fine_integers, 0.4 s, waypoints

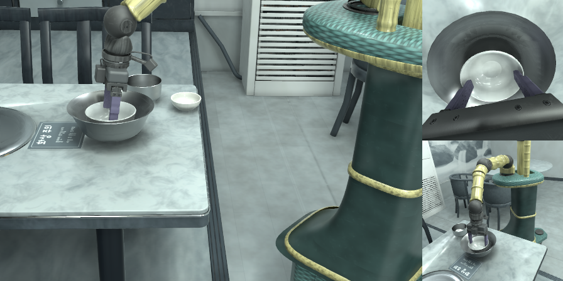R 420 584 64, 8 13 -99, -85 53 1, 89. Camera -613 1406 649, 58 -68 -45, -75 -66 3
42025,58363,6359,-14590,26330,1172,8902

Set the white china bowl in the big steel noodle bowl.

42157,58213,5759,-14596,26318,1171,9688
